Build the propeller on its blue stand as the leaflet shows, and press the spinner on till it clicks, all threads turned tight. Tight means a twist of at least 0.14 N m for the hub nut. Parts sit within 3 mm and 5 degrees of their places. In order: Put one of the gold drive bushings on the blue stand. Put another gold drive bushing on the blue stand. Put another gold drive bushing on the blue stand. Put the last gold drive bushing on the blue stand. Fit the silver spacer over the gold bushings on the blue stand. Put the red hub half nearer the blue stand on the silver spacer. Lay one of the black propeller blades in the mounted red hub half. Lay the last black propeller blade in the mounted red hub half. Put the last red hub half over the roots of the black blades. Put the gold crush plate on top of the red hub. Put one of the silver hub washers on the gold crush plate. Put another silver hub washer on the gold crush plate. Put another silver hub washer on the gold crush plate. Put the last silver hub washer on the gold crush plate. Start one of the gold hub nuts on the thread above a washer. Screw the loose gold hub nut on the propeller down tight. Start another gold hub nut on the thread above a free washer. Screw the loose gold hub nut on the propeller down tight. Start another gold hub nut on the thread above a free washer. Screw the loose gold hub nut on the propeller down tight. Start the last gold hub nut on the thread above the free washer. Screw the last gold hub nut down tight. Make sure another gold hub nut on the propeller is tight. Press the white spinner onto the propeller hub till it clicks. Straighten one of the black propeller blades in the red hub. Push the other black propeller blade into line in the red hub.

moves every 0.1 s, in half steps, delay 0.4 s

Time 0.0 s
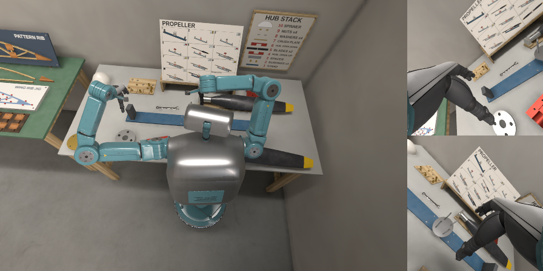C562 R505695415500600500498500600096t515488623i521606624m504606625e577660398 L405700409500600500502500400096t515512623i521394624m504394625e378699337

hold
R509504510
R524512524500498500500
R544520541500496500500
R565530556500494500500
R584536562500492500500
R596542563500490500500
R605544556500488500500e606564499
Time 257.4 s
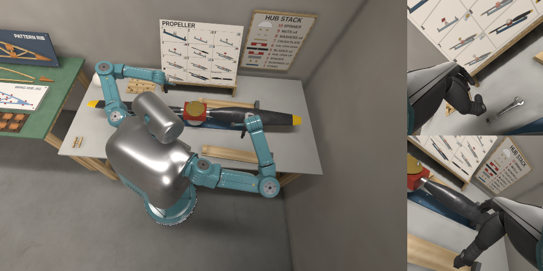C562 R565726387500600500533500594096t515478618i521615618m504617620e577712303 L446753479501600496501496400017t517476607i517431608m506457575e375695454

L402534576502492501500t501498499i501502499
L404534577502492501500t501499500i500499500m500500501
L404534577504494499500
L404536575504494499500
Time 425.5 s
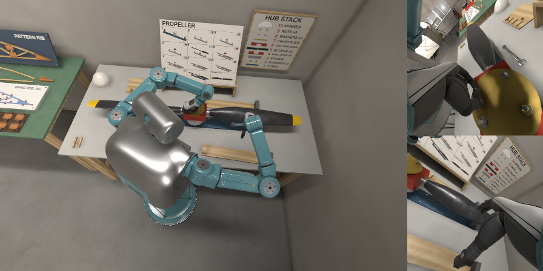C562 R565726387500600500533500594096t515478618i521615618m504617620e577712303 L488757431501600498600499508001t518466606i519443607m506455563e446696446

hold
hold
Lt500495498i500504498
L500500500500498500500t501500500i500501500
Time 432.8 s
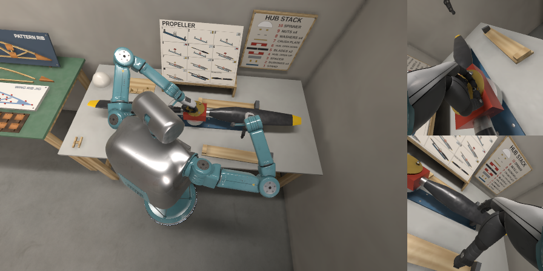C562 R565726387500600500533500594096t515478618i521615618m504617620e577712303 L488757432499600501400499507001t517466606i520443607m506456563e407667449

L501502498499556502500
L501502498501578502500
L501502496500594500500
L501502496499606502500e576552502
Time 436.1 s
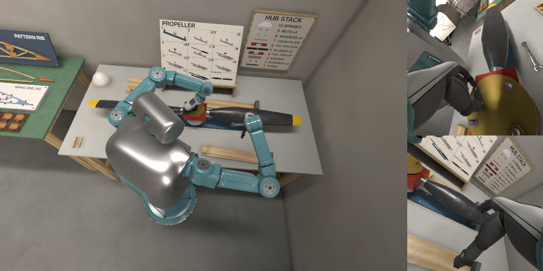C562 R565726387500600500533500594096t515478618i521615618m504617620e577712303 L488757431500600500583500555008t519469606i519437607m506456566e445696447

L501500504499382498500i499500501e395478525
L499500502499382498500
L499500502499384498500e409448502
L499500502499390498500i500499500
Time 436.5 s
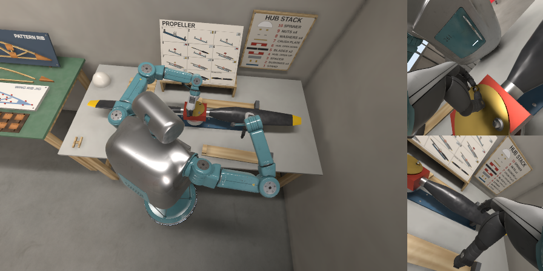C562 R565726387500600500533500594096t515478618i521615618m504617620e577712303 L489757431500600501521499598007t518469606i518437607m506456573e429696455

L500500500499420498500
L499500498499456498500
L500500500499474498500
L500500500500478500500e506464486
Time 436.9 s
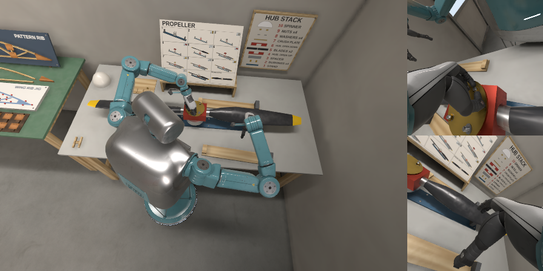C562 R565726387500600500533500594096t515478618i521615618m504617620e577712303 L489757432499600501430499572007t518469606i518438608m506456573e409689458

L499500498500478500500
L499500498500478500500
L500500500500478500500
L500500500500478500500t499500500
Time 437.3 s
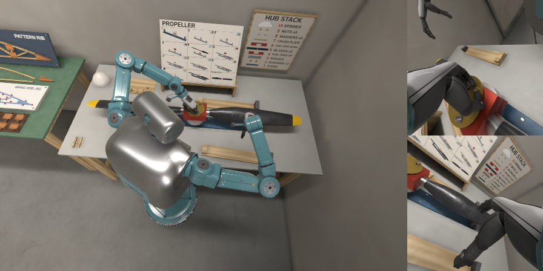C562 R565726387500600500533500594096t515478618i521615618m504617620e577712303 L489757432500600500410500544008t518469606i518437608m506456573e405679455

L500500500500478500500
L499500502502478501500e531452464
L498500501501478502500e518470476
L498500501498476501500t501500500
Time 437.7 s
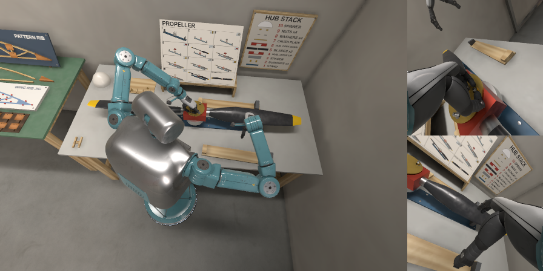C562 R565726387500600500533500594096t515478618i521615618m504617620e577712303 L489757432500600500404500528008t518469606i518437608m506456573e407670451

L500502500500476500500e482520518
L501500502502476499500
L501500502500476500500
L501500502500478500500
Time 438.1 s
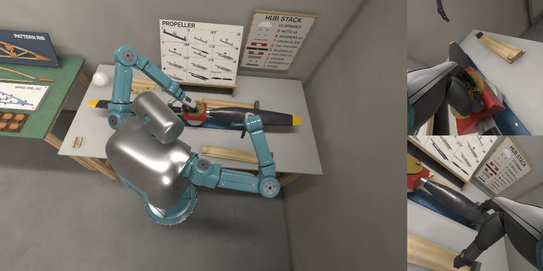C562 R565726387500600500533500594096t515478618i521615618m504617620e577712303 L489757432499600500401499513008t517469606i518437607m506456573e413660444

L500500500500478500500
L500500500500476500500
L500500500500476500500
L500500500500478500500m500500501
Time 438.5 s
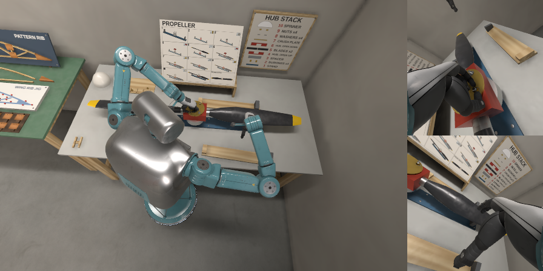C562 R565726387500600500533500594096t515478618i521615618m504617620e577712303 L489757432499600501400499497008t518469606i518437607m506456573e409665448

L498500501500470500500
L498500501500434500500e532510503
L498500499500406500500
L499500498502412499500e576496483
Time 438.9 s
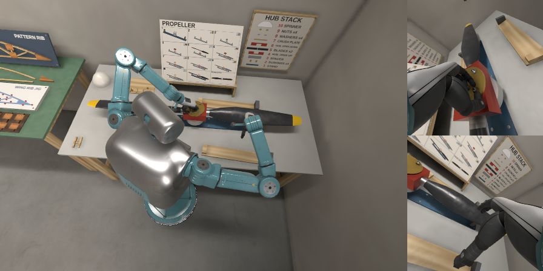C562 R565726387500600500533500594096t515478618i521615618m504617620e577712303 L489757432499600500402499480008t518469606i518437608m506456573e408669451

L499500498502434499500
L500500500502464499500
hold
hold
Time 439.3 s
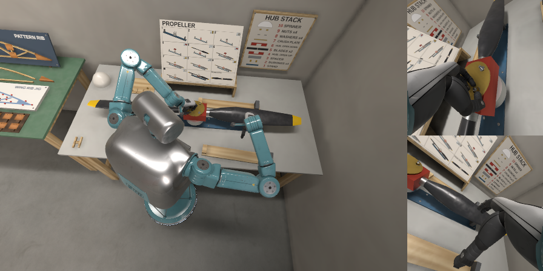C562 R565726387500600500533500594096t515478618i521615618m504617620e577712303 L488757433499600500421499439008t518469607i518437608m506456574e414672451

hold
L498500499t499497500i500503500
L498500499498502501500t500495500i501505500
hold
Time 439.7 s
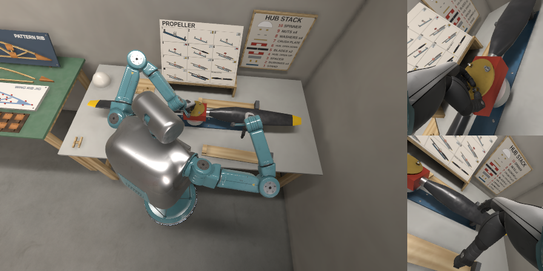C562 R565726387500600500533500594096t515478618i521615618m504617620e577712303 L488757432500600501443500418008t518469607i518437608m506456574e423671448

L500500500498504501500t500497500i500505500
L500500500500506500500t500501499i500501499
L500502500500510500500t500498497i500504497m500500498
L500502500500516500500t501494496i502507496m500500497
L500500500500524500500t501492496i502508496m500500497
